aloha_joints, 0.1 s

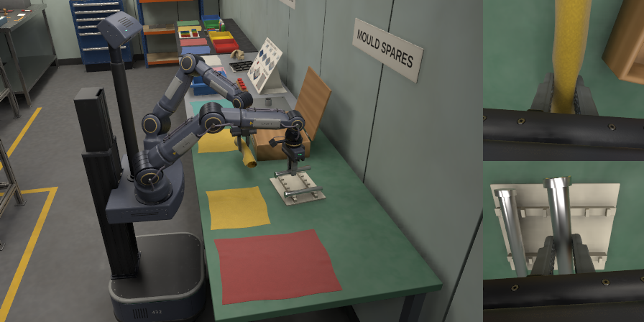R joints -11 53 -16 45 -7 83 -14, 638 -217 86, 0 0 -100, -26 97 0, 21. L joints -23 39 14 85 -27 71 -35, 462 -1 91, 0 0 -100, 99 15 0, 24. Torso joints 407. Base. Camera 314 -1564 948, 8 86 -51, 99 -10 -2
[-0.398, 0.677, 0.249, 1.479, -0.468, 1.247, -0.602, 0.22, -0.184, 0.921, -0.281, 0.789, -0.126, 1.453, -0.239, 0.19, 0.407, 0.000, 0.000, 0.000]

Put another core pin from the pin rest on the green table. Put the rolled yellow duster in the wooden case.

[-0.353, 0.636, 0.256, 1.422, -0.459, 1.328, -0.702, 0.12, -0.221, 0.826, -0.262, 0.955, -0.159, 1.391, -0.335, 0.00, 0.408, 0.000, 0.000, 0.000]
